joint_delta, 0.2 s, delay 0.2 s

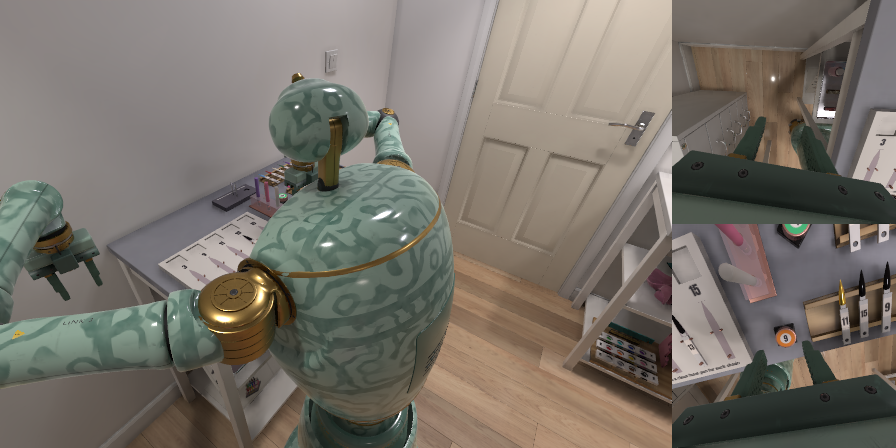R joints 119 63 -93 137 139 -112 115, 377 -235 83, 0 1 -100, -6 -100 -1, 50. L joints 108 55 -85 96 134 -121 72, 547 313 81, 0 0 -100, -19 -98 0, 50. Torso joints 206. Base. Camera -169 420 625, 44 -68 -59, -82 -57 3

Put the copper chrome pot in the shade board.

R488505496502484503496500 L500500500500500500500500 B500500500
